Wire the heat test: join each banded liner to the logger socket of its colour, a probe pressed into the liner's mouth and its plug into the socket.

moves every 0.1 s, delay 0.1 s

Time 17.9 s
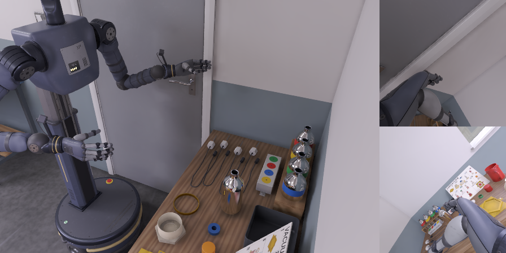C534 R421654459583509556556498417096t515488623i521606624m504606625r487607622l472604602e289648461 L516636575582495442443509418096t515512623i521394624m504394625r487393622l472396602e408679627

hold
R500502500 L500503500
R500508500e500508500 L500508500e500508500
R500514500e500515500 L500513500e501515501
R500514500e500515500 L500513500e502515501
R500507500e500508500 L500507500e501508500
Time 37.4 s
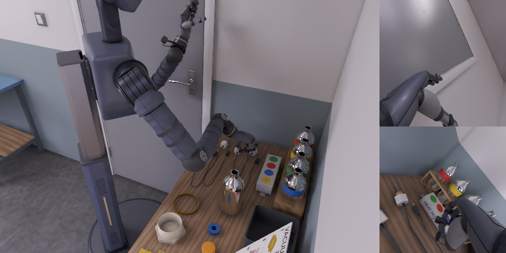C534 R570717513523594476597475498006t518532607i519560608m506545564r490542558l479541552e504670449 L510571580577436495533547418096t515512623i521394624m504394625r487393622l472396602e447674601

R505492489484492498500e509492495
R505494488484491498500
R506494487484491498500
R505496486484492498500
R506497487484492498500
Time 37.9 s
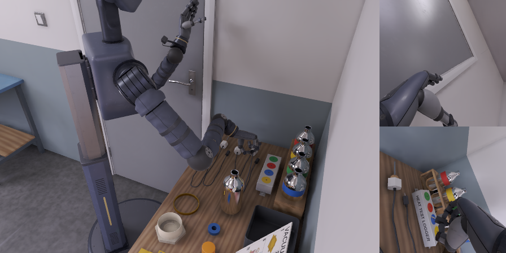C534 R573713505532583454595475521006t518532607i519560608m506545564r490542558l479541552e508666446 L511571580577436495533547418096t515512623i521394624m504394625r487393622l472396602e447674601

R507498487483492499500
R507500487483492499500t499504497r500501500
R507501486484491498500
R509502484484491498500
R510503483484492498500
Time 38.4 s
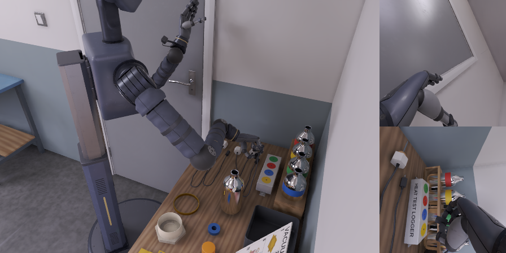C534 R577713497543564436589483543005t517533606i518560608m506545564r490542558l479541552e511663443 L511571581577436495533547418096t515512623i521394624m504394625r487393622l472396602e447674601

R510505482484492498500
R511506481484491498500e504491491
R510507482484492499500
R509507484486493499500
R510511484491495499500
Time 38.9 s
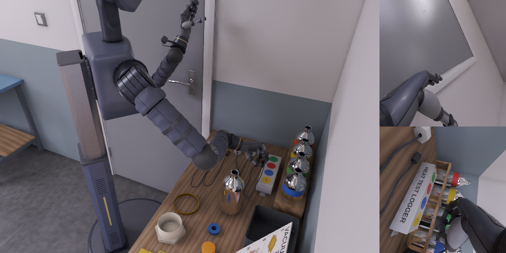C534 R584716486555541428580497559005t517533606i518561608m506545564r490542558l479541552e512660439 L511571580577436495533547418096t515512623i521394624m504394625r487393622l472396602e447674601

R511514482t500502499
R508516486499499500500
R505514492
R502508497
hold
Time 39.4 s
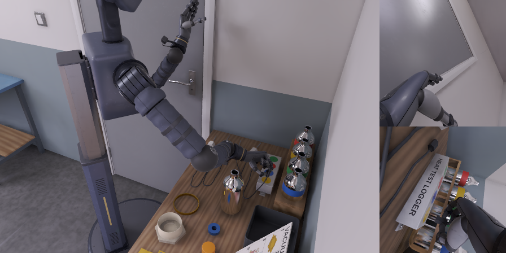C534 R587722481556540428580498561005t517533606i518561608m506545564r490542558l479541552e511660438 L511571581577436495533547418096t515512623i521394624m504394625r487393622l472396602e447674601

R500500501
hold
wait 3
R501502500
R501505501
R501506501
